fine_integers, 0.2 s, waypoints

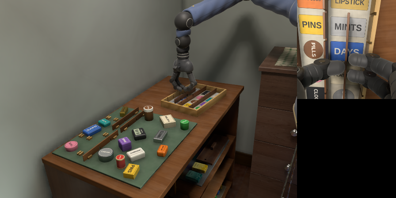R 660 -383 54, 0 -1 -100, 94 -33 0, 4, tips 0 -14 159, 15 12 160, -15 12 160. Camera 322 902 597, 36 -84 -40, -93 -36 -7
66022,-38263,5448,25573,18185,-90,372,0,-1389,15868,1517,1229,16020,-1517,1237,16036

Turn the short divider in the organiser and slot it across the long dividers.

65840,-38354,4128,25580,18183,-81,377,0,-1301,15875,1517,1142,16019,-1517,1153,16033
